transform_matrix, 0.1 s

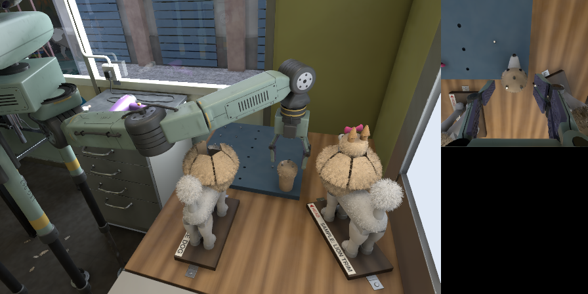R 871 -125 131, 0 0 -100, 93 -37 0, 74. Base. Camera 664 -747 631, 2 82 -57, 100 -7 -7
matrix: 0.373 0.928 0.003 0.871 0.928 -0.373 -0.002 -0.125 -0.001 0.004 -1.000 0.131; gripper: 0.074
base: 0.000 0.000 0.000

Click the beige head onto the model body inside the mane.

matrix: 0.380 0.925 0.010 0.870 0.925 -0.380 -0.008 -0.125 -0.004 0.012 -1.000 0.108
